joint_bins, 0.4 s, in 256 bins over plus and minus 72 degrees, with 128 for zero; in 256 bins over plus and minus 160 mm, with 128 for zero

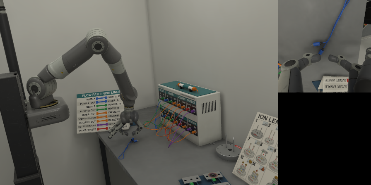R joints 37 54 35 117 -54 29 -137, 510 6 46, -1 19 -98, -95 32 7, 20, tips 0 -23 158, 30 125 157, 0 21 160, -30 125 157. Torso joints 961. Base. Camera 29 -1414 689, 36 90 -25, 91 -40 -11

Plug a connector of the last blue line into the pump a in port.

128 130 127 127 127 127 127 36 128 128 128 128 128 128 128 128 128 128 128 128 128 128 128 128
